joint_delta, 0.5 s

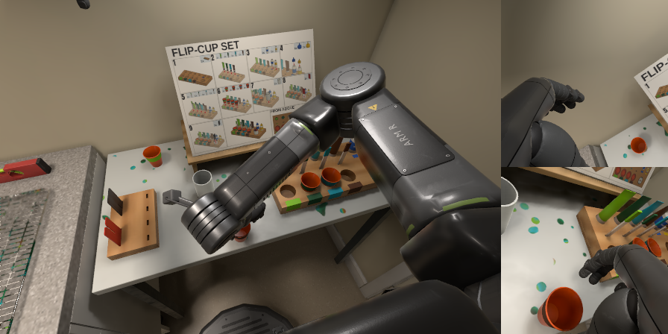R joints 88 14 -113 125 60 -107 157, 325 -74 97, 0 -1 -100, 73 -68 0, 70, tips 15 4 125, 24 89 126, 6 89 125, -10 40 66, -22 39 59. L joints 106 12 -55 61 56 -105 38, 583 95 513, 0 0 -100, -100 0 0, 96, tips 15 12 123, 21 -106 124, 4 -106 125, -13 -107 122, -28 -104 102. Torso joints 350. Base. Head -17 50. Camera 71 -20 617, 61 -19 -77, -29 -96 0

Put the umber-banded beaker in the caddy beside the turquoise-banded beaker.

R495496496494492506502499t500500500i500500500m500500500r500500500l500500500 B500500500 E500500
